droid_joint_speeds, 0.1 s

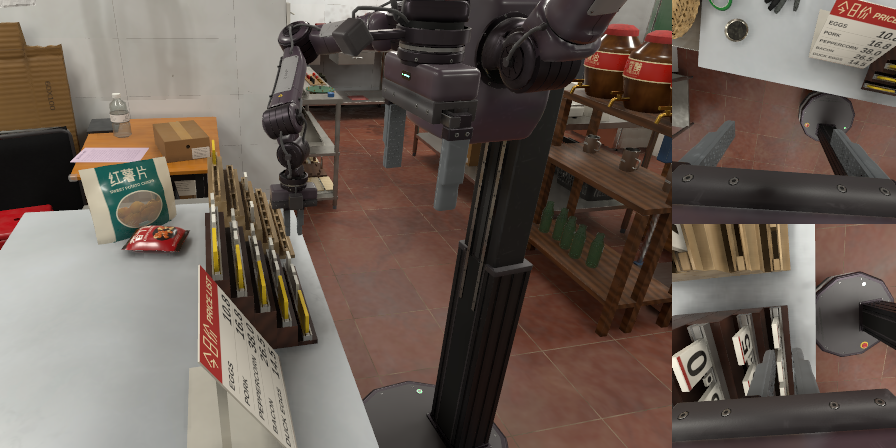R joints 75 47 -113 109 -60 -20 65, 368 -191 145, 0 0 -100, -99 11 0, 19. L joints -3 138 0 101 -74 46 109, 406 453 546, 0 0 -100, 0 -100 0, 110. Torso joints 936. Base. Camera 664 895 743, -31 -83 -46, -94 34 3

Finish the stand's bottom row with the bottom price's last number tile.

[0.18, 0.23, 0.12, 0.67, -0.38, -0.05, 0.46, 0.83, -0.02, 0.00, 0.01, -0.01, 0.00, 0.00, 0.00, 0.00, 0.000, 0.000, 0.000, 0.00]
